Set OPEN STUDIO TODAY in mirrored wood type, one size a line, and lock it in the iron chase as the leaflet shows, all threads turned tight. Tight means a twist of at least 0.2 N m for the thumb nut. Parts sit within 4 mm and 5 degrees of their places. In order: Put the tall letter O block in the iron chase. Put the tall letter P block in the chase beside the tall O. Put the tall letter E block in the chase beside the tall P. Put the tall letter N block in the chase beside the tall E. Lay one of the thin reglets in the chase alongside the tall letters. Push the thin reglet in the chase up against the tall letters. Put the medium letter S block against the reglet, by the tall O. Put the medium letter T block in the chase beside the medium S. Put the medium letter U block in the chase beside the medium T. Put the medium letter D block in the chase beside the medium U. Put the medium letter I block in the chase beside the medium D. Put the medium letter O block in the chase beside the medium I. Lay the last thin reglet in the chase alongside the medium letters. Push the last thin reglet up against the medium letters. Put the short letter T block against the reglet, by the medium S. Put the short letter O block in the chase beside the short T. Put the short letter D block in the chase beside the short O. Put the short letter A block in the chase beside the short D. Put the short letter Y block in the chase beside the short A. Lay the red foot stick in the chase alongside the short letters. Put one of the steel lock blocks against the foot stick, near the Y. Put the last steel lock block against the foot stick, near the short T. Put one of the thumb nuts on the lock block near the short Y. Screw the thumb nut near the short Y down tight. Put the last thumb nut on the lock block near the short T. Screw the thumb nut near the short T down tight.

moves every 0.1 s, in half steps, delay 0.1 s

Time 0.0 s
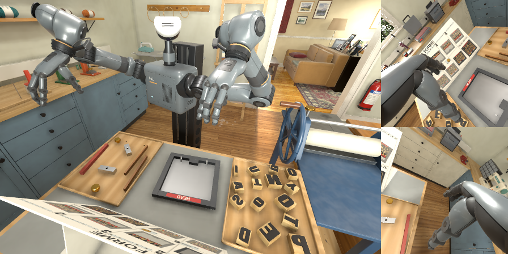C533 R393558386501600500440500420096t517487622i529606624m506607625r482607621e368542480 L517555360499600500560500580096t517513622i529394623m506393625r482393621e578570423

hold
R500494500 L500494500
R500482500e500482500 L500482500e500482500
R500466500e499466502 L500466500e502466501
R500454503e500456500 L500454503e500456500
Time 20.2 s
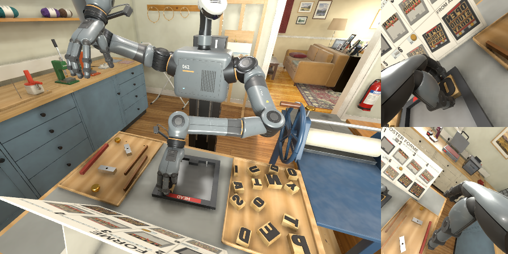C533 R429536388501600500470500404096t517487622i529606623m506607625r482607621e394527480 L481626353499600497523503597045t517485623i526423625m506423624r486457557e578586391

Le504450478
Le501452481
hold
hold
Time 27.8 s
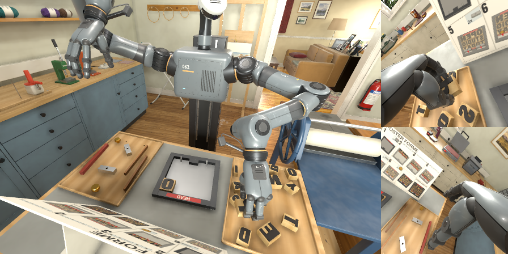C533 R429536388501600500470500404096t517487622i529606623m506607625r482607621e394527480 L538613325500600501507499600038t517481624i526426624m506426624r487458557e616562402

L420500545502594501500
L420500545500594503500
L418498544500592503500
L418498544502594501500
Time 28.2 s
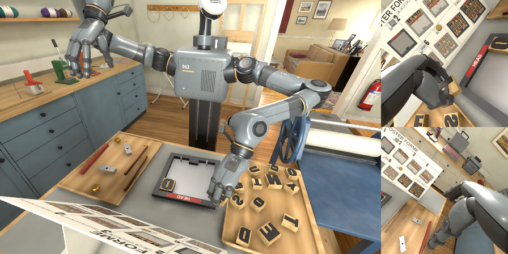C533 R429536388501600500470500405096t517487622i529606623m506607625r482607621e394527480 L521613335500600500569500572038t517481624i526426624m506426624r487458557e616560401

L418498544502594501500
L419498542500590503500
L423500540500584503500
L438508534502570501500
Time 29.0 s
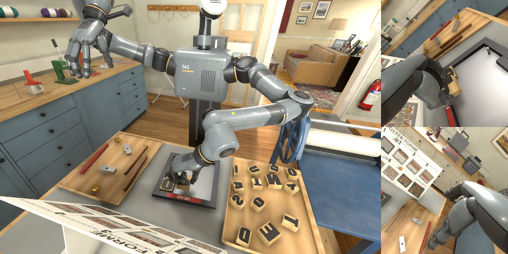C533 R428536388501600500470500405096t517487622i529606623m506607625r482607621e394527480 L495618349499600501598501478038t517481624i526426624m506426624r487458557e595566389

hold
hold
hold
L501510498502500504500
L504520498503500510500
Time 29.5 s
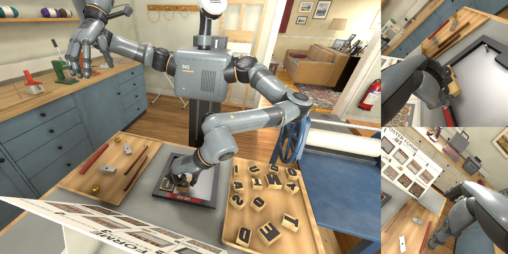C533 R429536388501600500470500405096t517487622i529606623m506607625r482607621e394527480 L495619350499600501597501477038t517481624i526426624m506426624r487458557e594567389

L506522499503502512500
L507522498505502511500
L502518497502500507500
L500514500e500502500
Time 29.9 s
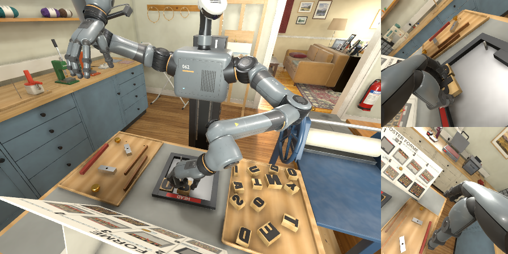C533 R429536388501600500470500404096t517487622i529606623m506607625r482607621e394527480 L496624349491600503597509477038t517481624i526426624m506426624r487458557e595571390

L500508500
L500502500500500500500
L500500500
hold
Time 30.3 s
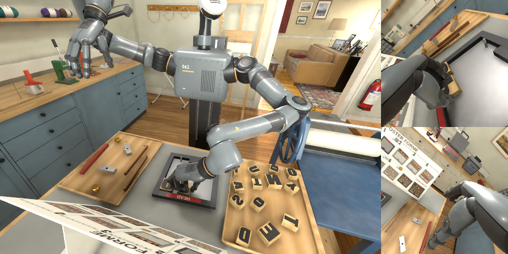C533 R428536388501600500470500405096t517487622i529606623m506607625r482607621e394527480 L496626349490599504597510477038t517481624i526426624m506426624r487458557e595571390

Lt501490498i500505499m500505499r500499499
Lt500497500i500502500m500502500r500499500
L500498500t500501500i500499500m500499500r500501500
Lt500501500m500499500r500501501
Lt500501500i500498500m500498500
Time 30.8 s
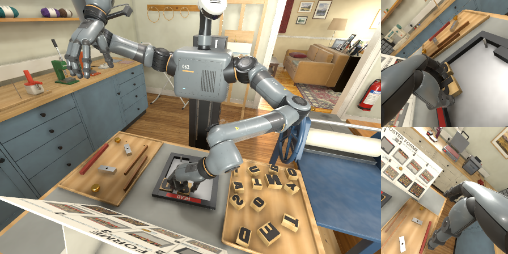C533 R428536388501600500470500405096t517487622i529606623m506607625r482607621e394527480 L496626349490599504597510477041t517483624i526425624m506425624r487458557e595571390

Lt500502500i500497500m500497500
Lt500503500
Lm500498500r500501502
Li500499500r500501505
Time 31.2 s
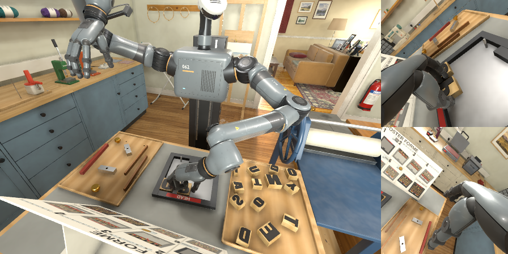C533 R429536388501600500470500405096t517487622i529606623m506607625r482607621e394527480 L496626349490599504597510477046t516485624i526422624m506422625r487458557e595571390

Lm500499500r500501505
L500500500500500503500i500499500r500501506
L503498500502500511500
L506496499505500521500r500500503
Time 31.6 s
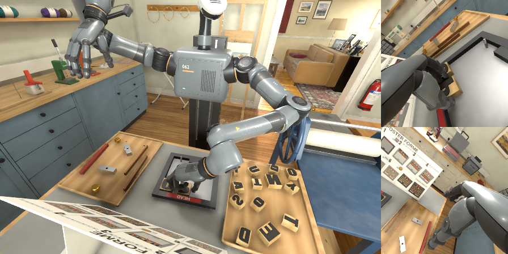C533 R428536388501600500470500405096t517487622i529606623m506607625r482607621e394527480 L496626349488599504597512477048t516486624i526421624m506421625r487460564e595572390

L506494499505500526500
L503496500505500524500
L492498501502500514500r500500501
L479498505501500506500
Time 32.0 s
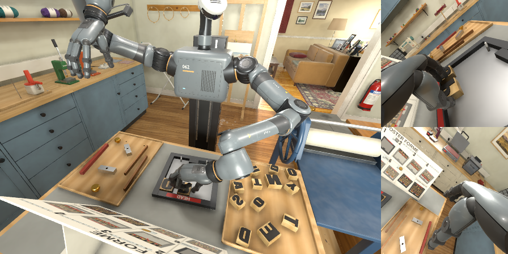C533 R429536388501600500470500404096t517487622i529606623m506607625r482607621e394527480 L496624349472596507593529478048t516486624i526421624m506421625r487460566e599576394

L475500507
L478500506
L489492505
L499482502
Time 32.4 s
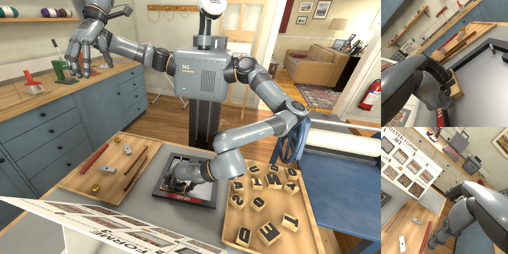C533 R428536388501600500470500405096t517487622i529606623m506607625r482607621e394527480 L491624350471595507593530478048t516486624i526421624m506421625r487460567e596577393

L503476500
L503472500
L509470494500498500500e510480497
L518472489500494497500
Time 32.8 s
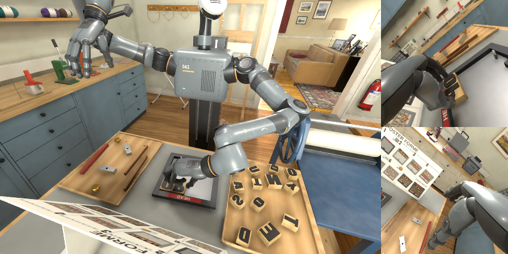C533 R429536388501600500470500405096t517487622i529606623m506607625r482607621e394527480 L492619350471595507593530478048t516486624i526421624m506421625r487460567e597575393

L533482482499490494500
L549492474499484494500
L570498462499478492500
L587498450500472490500
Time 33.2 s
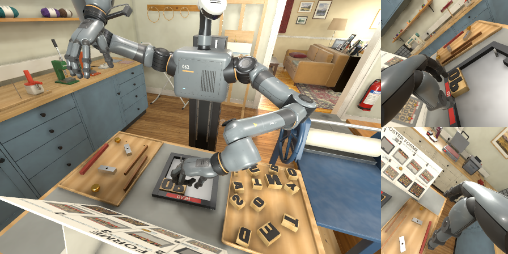C533 R428536388501600500470500405096t517487622i529606623m506607625r482607621e394527480 L500616345474597504596526487048t516486624i526421624m506421625r487460567e602571394

L595498445499470487500e543466519
L595500445499470487500
L596498444499468487500
L596500444502468487500
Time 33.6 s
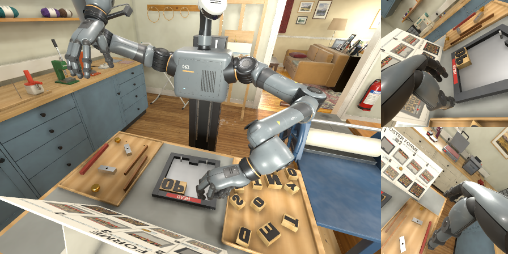C533 R429536388501600500470500404096t517487622i529606623m506607625r482607621e394527480 L521616333483598499598517509048t516486624i526421624m506421625r487460567e611565398

L596500444502468487500
L595500445504470488500e518476513
L592498446504470488500
L587500450504472488500
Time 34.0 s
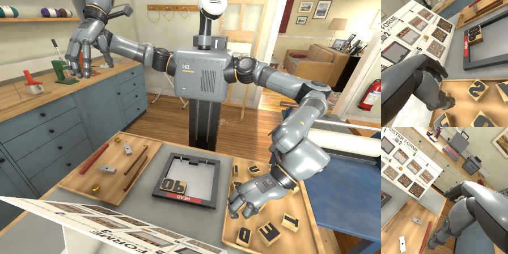C533 R429536388501600500470500404096t517487622i529606623m506607625r482607621e394527480 L542616321492600499594508532048t516486624i526421624m506421625r487460567e616561402

L571508458503476490500
L554516467500482493500
L531526481501490496500
L513530492
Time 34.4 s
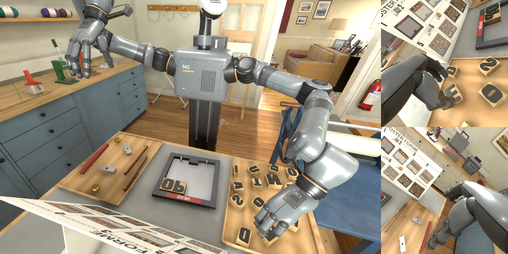C533 R429536388501600500470500405096t517487622i529606623m506607625r482607621e394527480 L556618313498600500588502547048t516486624i526421624m506421625r487460567e617559402

L504520498
hold
hold
hold
Lt500504500i500495500m500495500
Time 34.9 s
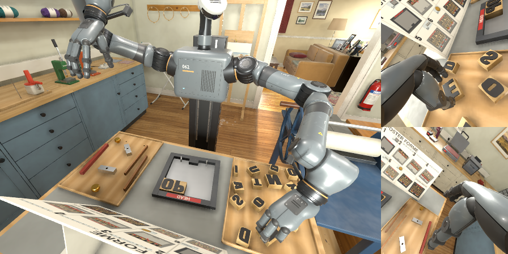C533 R429536388501600500470500405096t517487622i529606623m506607625r482607621e394527480 L557622312499600500588501547048t516486624i526421624m506421625r487460567e616561402

L500504500
L500510500
L499516502500498500500m500499500
L499520502
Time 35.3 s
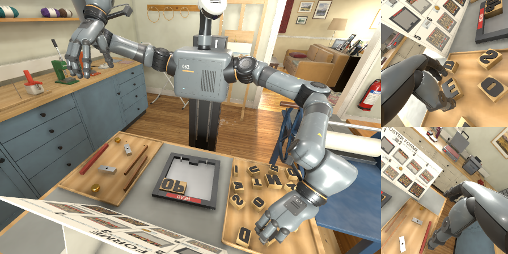C533 R429536388501600500470500405096t517487622i529606623m506607625r482607621e394527480 L557623312499600500588501547057t516490624i527417624m506416624r487460567e616561402

L499520502
L500514500
hold
L500500500
